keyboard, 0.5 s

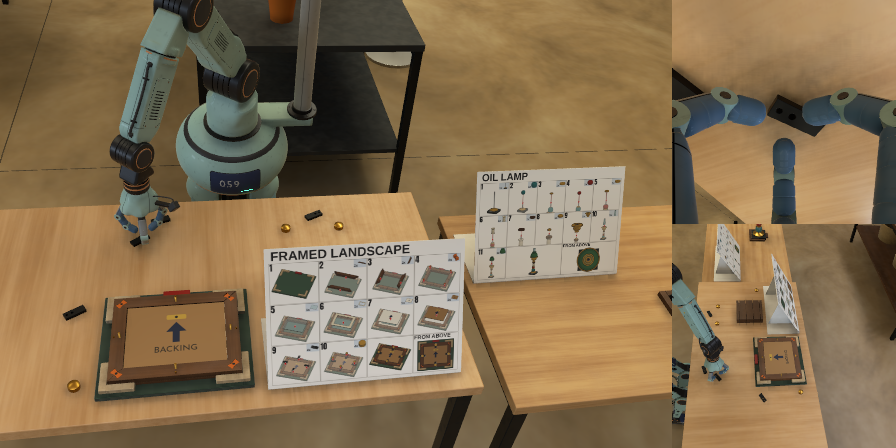R -386 1204 1255, 0 100 0, -69 0 -73, 31, tips 0 -23 133, 20 12 133, -20 12 133. Base. Camera 1221, 5 67 74, 100 -8 0

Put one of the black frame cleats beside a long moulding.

> f12 x7 thumb 0 6 0 index -4 -3 0 middle 4 -3 0
